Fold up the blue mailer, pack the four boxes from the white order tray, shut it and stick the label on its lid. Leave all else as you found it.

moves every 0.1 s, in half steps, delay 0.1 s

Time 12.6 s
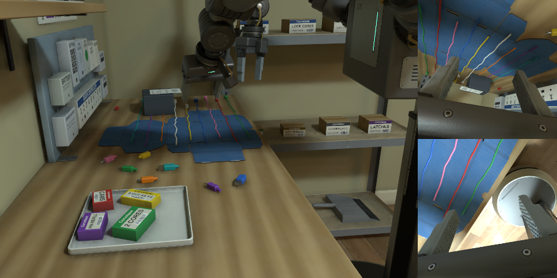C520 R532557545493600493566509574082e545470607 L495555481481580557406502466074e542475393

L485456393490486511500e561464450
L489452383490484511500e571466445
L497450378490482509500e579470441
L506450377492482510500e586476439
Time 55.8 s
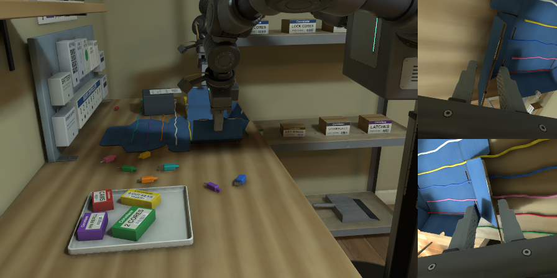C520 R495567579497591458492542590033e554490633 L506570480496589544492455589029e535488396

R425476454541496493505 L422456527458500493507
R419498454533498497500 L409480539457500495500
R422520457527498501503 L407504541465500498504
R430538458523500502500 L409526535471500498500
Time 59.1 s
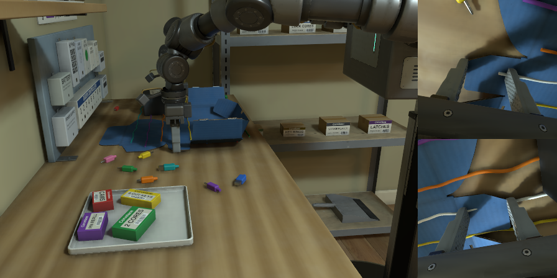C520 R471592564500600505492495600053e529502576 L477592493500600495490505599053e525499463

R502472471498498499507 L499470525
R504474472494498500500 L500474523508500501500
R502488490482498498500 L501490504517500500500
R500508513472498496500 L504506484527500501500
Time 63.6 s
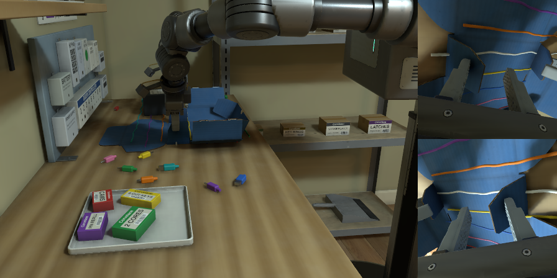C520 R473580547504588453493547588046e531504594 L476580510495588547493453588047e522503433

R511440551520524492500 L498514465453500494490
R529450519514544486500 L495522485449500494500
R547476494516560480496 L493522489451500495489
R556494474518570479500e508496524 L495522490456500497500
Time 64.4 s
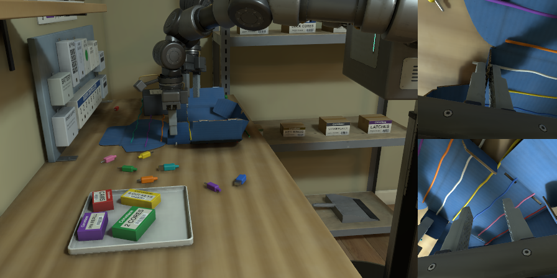C520 R487571549500597476561519577042e535493603 L475586501500600500492500600007e526498468

R557534467507576479509e496520499
R556546469503576480500e497534508
R553552470502574484503
R546568474501564485500
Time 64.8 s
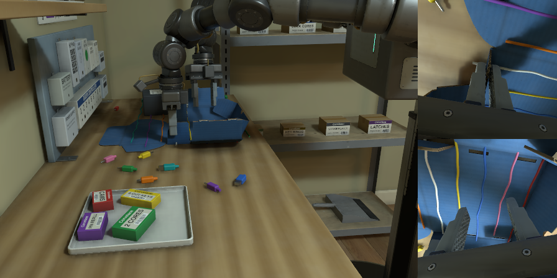C520 R498578542502598479593506537054e535496603 L475586502500600500492500600007e526499469

R533576480502548490500
R519566488500528494500
R508542495
R503524499
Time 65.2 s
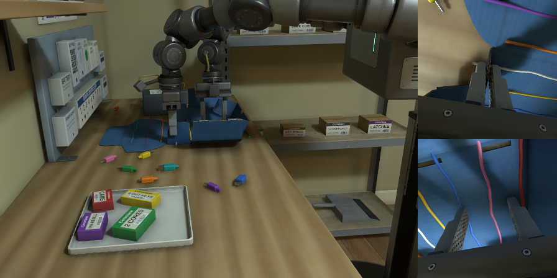C520 R504592539502598479600500509054e534509603 L475586502500600500492500600007e526499469

R500520500500500500500
R500516500
hold
hold
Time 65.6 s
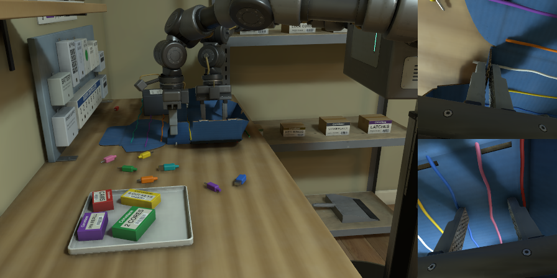C520 R504592539502598479600500509054e534509603 L475585502500600500492500600007e526499469

hold
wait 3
L496502501
hold
L496502501
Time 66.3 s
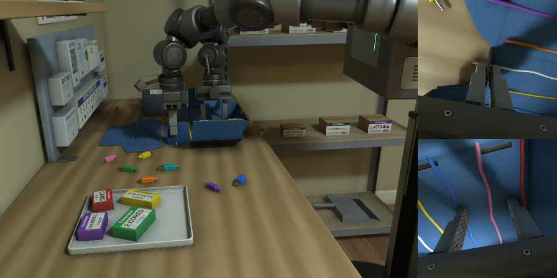C520 R504592539502598479600500509054e534509603 L475586502500600500492500600007e526499469

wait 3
L497502501500500500497
hold
hold
L498500499
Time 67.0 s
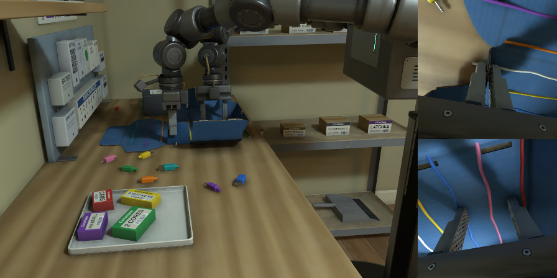C520 R504592539502598479600500509054e534509603 L475586502500600500492500600006e526499469

hold
hold
L505496498498500506500
R500518500 L515484499498500516500
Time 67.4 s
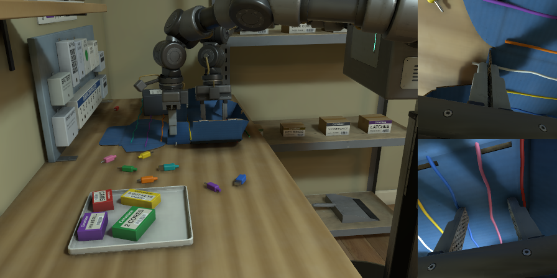C520 R504592539502598479600500509054e534509603 L475586502500600500492500600003e526499469

R501520498 L530476500497500525500
R500520500500502500500 L537472503498500529500e496446435
L541478504499502527506
L543482509497502526500
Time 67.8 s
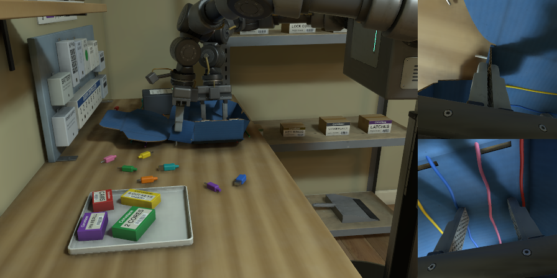C520 R504592538502598479600500509054e534509603 L480582501481598498491500600003e525489455

R497520501 L545490510497502526500
L547500511497502526500
L548510509499504525500
L546518508498504523500
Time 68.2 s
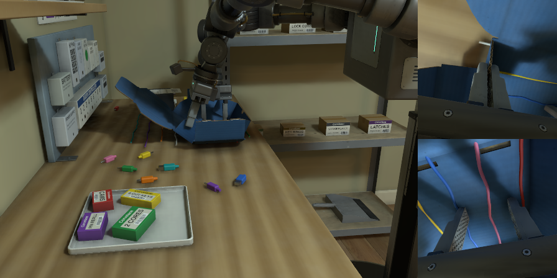C520 R504592538502598479600500509054e534510603 L488580502462592496491500600003e525486454

L543526509497502525500
L540534508497502525500
R497498501 L530532506498502518500
R497460501 L515526505499502508500
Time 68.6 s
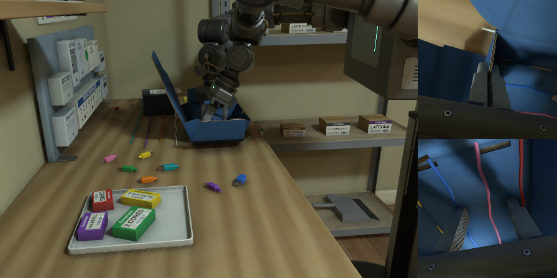C520 R504592538502598479600500509054e534509603 L496583503445583495491500600003e526488460

R496420501e505430504
R497394501e509406505
R496402516501500498518e512412507
R494426540503500497500e518430519
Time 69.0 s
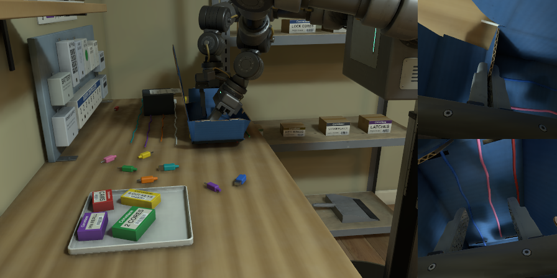C520 R504580539501598479600500508054e535499603 L497585503443582495492500600003e526489461

R490454562503498497536e521448529
R491478573503498497500e522464533
R491500573503496497522
R490516569503498497500
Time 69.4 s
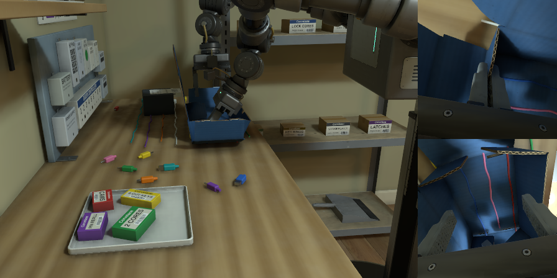C520 R503569551504598481600498509097e540487610 L497585503443582495492500600003e526489461

R492520550503498497500
R495514526
hold
hold
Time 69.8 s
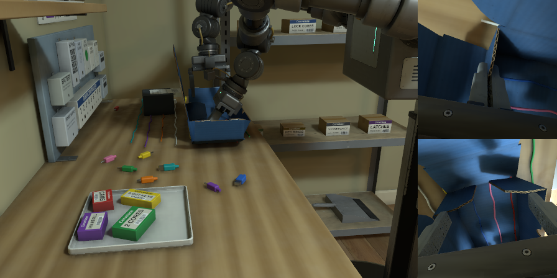C520 R502572559505598483599496510106e541489613 L497585503443582495492500600003e526489461

hold
R503514499500494500500 L500508500498500499504
R504526499500488500500
R504530499
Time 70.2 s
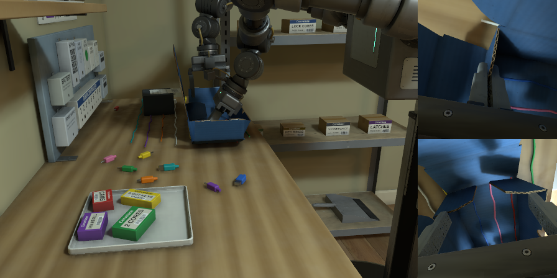C520 R502572559505598483599496511106e540489613 L497585503443582495492500600003e526489462

R500526500500496500494 L500506500501500498510
R498518499 L500506500501502498507
R496520499 L500506500501502498517
R494520498501500503495
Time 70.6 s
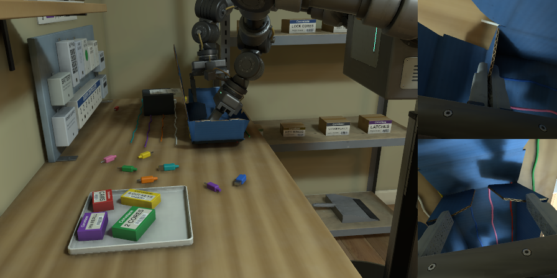C520 R502576559507598483599496516100e540491612 L497585503443582496492500600012e526489462

R494520500 L498496499501500498515
R494520498501500504495 L503460499
R492520497499500504500 L508420495501500496509e514430478
R496520494499504504497 L518406475510500489500e513416428
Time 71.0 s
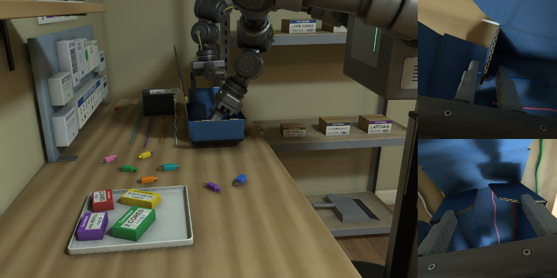C520 R501576559505598483599498516088e540491612 L497581503444582496493499600031e527483459

R498520493500508500500 L525418448521500478511
R502518490501510498500 L530440422531502467500
R503518486501510498500 L535458409535504462508
L534472402541504468500
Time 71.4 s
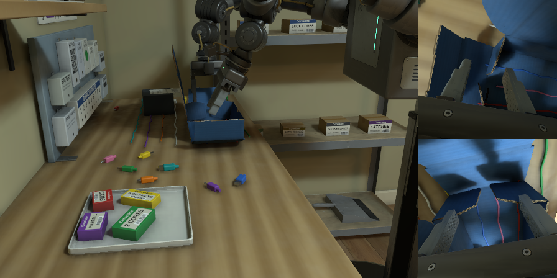C520 R500576558503598483599500513083e539492612 L502567495454589506492489599044e528474439

L528486404547504477500
L519512413551504489500e573584280
L510538425552502498500e585612307
L505572451548500503500e575628357
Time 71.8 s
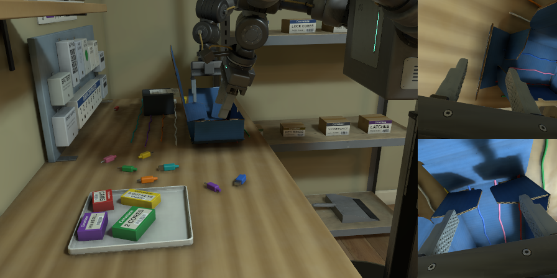C520 R500576556502598482600500510084e539492612 L508564475470587538492458590052e541488386

L501588475539500504503
L498566493523500502500
L496530499
hold
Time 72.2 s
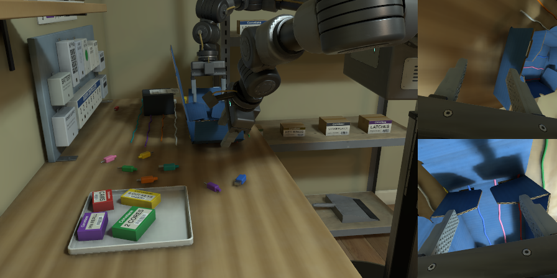C520 R500576556502598482600500510084e539492612 L509577469469576556492439579055e549504374

L499502504
hold
hold
hold
hold
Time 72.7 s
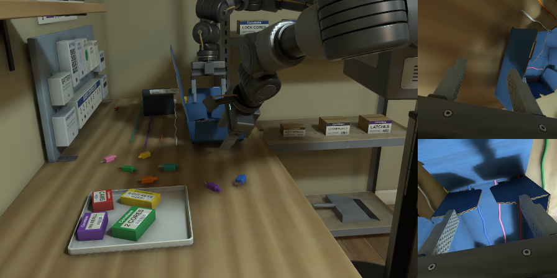C520 R500576556502598482600500510084e539492612 L509577470468576557492438578055e549505374

hold
L497502503
hold
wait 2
L494510528
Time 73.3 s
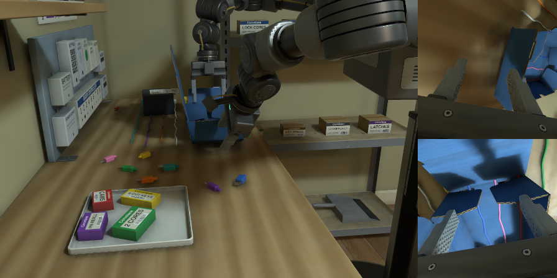C520 R500576556502598482600500510084e539492612 L509578470468576557492438578055e549505374

L491516554500500500504
L489510572502500501500
L489496572506500500500
L491482571e463492550
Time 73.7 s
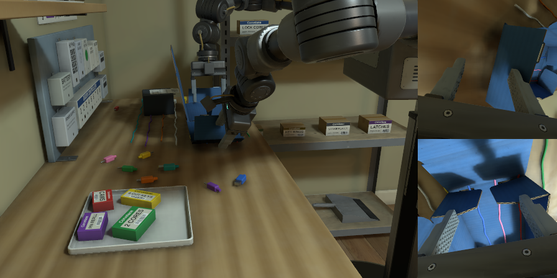C520 R500576556502598482600500510084e539492612 L507579480468575557493438578059e543507381

R501518503501500496493 L492476569e460478558
R501520503501500498500 L491476567
R501520503502500501485 L491484567
R502518501 L491492565
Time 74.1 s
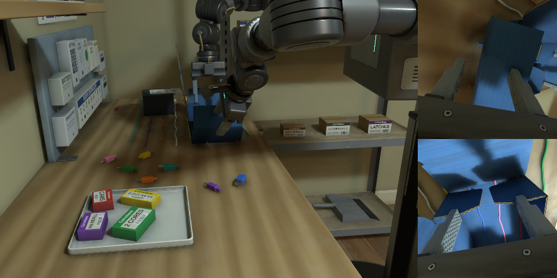C520 R500577556501598482600500510068e539493612 L506574495468574559493436576059e534504394

R502516501502502501493 L491500565
R504518501501502498500 L492508563
R504516501 L493514561497500501500
L491516542482498502500e471478581
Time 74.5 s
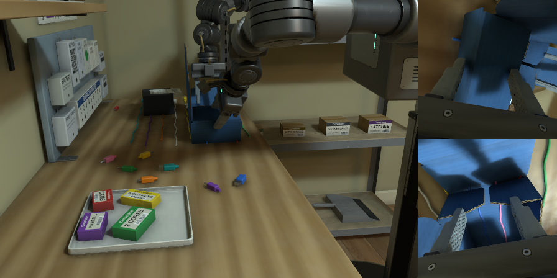C520 R500577556501598483600501509060e539493612 L505575505468574559493436577060e529504403

L488516521467496503497e473446599
L484512509458496504500
L483512507456496505500
L483512505455494507496
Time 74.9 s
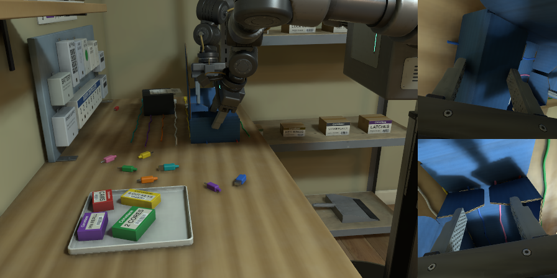C520 R500577556501598483600501509060e539493612 L503578509466584541492454588057e524496421

L483514500455494507492
L483514500454496509500
L481518500456496510488
L477528492461496514500
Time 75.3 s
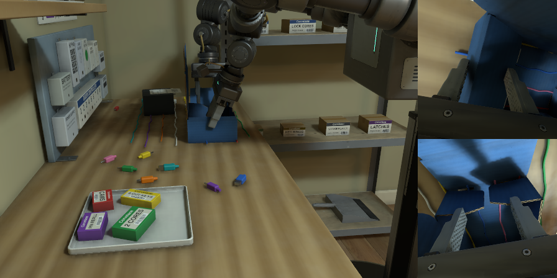C520 R500577556501598483600501509061e539493612 L500580509459591509491486599040e525487450

L474536489468498518477
L476536478481500518500
L480530478492500516490
L485526477497500509490
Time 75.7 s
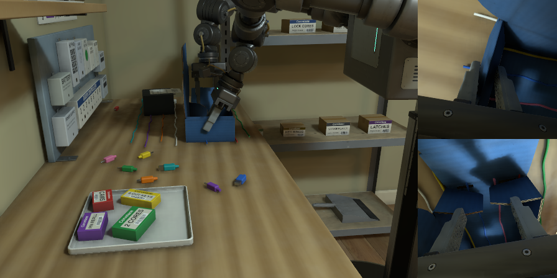C520 R500577556501598483600501509061e539493612 L497584506449586496491499600019e526490460

L489524479497498503491
L491518484497498501493
L492516487
R500516500
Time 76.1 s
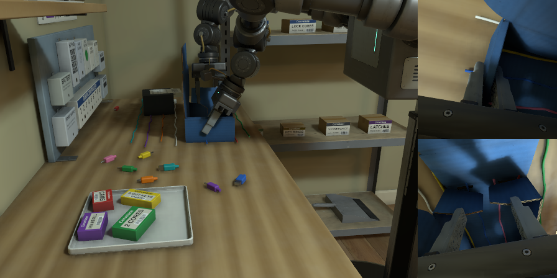C520 R500577556501598482600501509061e539493612 L496586506447584497493498600011e525491460

L492516487
R500514500501498498500 L493518485495494507496e502508518
L492522487495494513500e505512534
L492528487493494514500
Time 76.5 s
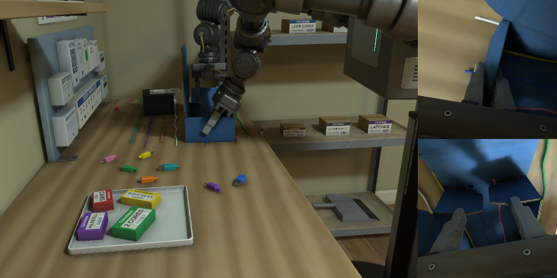C520 R500577556501598482600501509061e539493612 L496586505444583498493498600011e525491460

L494532487493494512500
L494534487494494506500
R500516500 L496532488495494502508
hold
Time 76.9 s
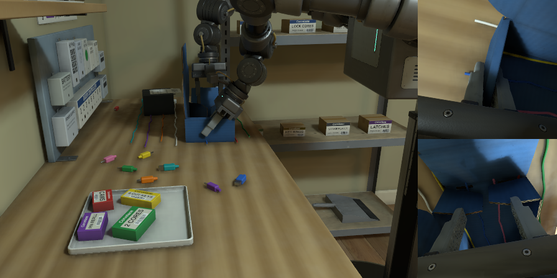C520 R501577556501598482600501510061e539493612 L496587505438578497493498600011e526492464

L494530487495494502500
L490532488
L490536488495496509500
L490538488
